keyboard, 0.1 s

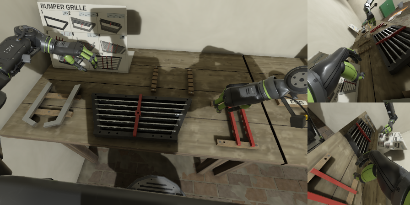R 265 450 282, 1 98 21, -100 -1 8, 24, tips 15 27 125, 23 67 125, 6 66 125, -10 40 66, -21 39 59. L -281 426 484, 42 91 2, -91 42 -6, 39, tips 15 -20 124, 24 -74 125, 7 -74 125, -10 -40 66, -22 -39 59. Base. Head 6 55. Camera 543, 0 82 57, 100 0 0

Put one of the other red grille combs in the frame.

R> d16 f6 s3
